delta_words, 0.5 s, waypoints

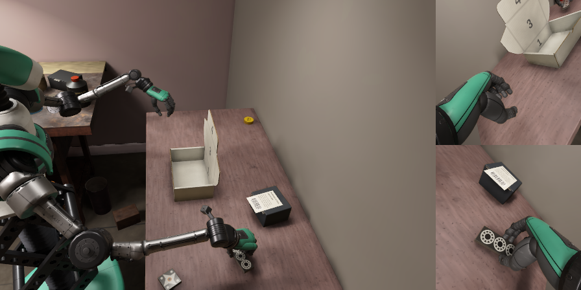R 126 906 572, 0 100 2, 87 -1 50, 32, tips 14 18 124, 24 65 126, 7 66 126, -10 43 56, -22 42 51. L -208 814 1234, 21 98 -7, -93 22 29, 29, tips 15 -24 124, 21 -69 126, 4 -69 125, -12 -70 122, -27 -72 109. Base. Camera 1805, 4 63 78, 100 -6 0

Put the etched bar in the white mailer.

R left 20 up 60 away 18 cw 1 tipright 1 close 15t503526494i498486496m499491496r500499500l500500500 L right 0 open 1t500500501i500500500m500500500l500500500 B500500500
